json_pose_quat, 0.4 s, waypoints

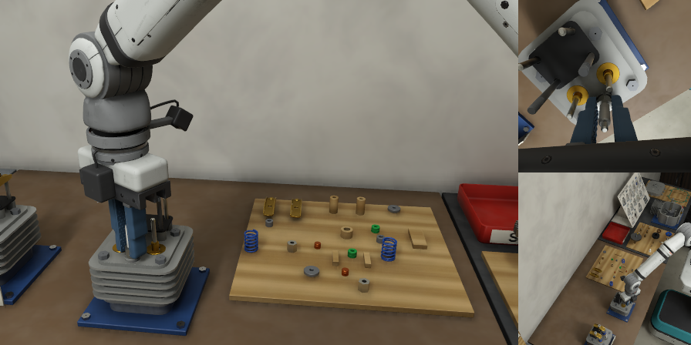R 395 513 112, 0 0 -100, -52 -85 0, 15. Base. Camera -137 285 450, 91 12 -40, 13 -99 0
{"arm": {"position": [0.395, 0.513, 0.112], "rotation": [0.001, 0.963, -0.270, -0.001], "gripper": 0.015}, "base": [0.000, 0.000, 0.000]}

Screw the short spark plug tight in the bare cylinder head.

{"arm": {"position": [0.396, 0.513, 0.112], "rotation": [0.000, 0.741, -0.672, -0.001], "gripper": 0.007}}
